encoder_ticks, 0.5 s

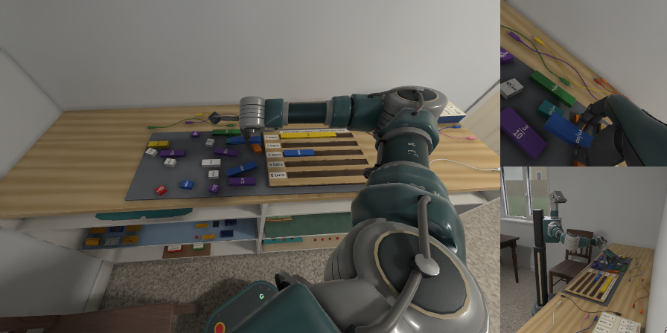R joints 84 67 -95 115 -137 76 -93, 544 -297 67, 5 -2 -100, 86 -51 5, 21, tips 15 29 124, 24 65 126, 6 65 125, -10 43 56, -22 42 51. Torso joints 605. Base. Head -32 52. Camera 117 -44 539, 52 -32 -79, -53 -85 0
3006,2812,965,3352,489,2913,988,21,15,29,124,24,65,126,6,65,125,-10,43,56,-22,42,51,605,0,0,2048,1684,2641

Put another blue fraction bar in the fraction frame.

2974,3114,973,3438,507,2749,831,6,17,49,117,22,53,122,6,57,122,-10,43,56,-21,42,51,605,0,0,2048,1685,2641
